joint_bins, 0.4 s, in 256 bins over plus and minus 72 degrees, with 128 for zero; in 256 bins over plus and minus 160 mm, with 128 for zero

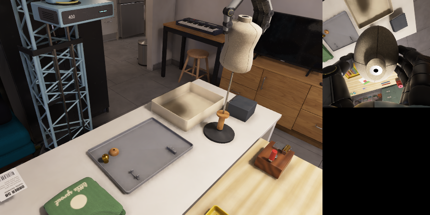R joints -14 49 -14 59 13 72 -51, 934 137 504, 1 1 -100, 63 78 1, 108, tips 0 -67 176, 30 60 178, 0 64 178, -30 60 178. Torso joints 753. Camera 1141 -762 717, -43 71 -55, 84 54 4

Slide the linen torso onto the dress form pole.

128 129 128 128 128 127 128 156 128 128 128 128 128 128 128 128 128 128 128 128 128
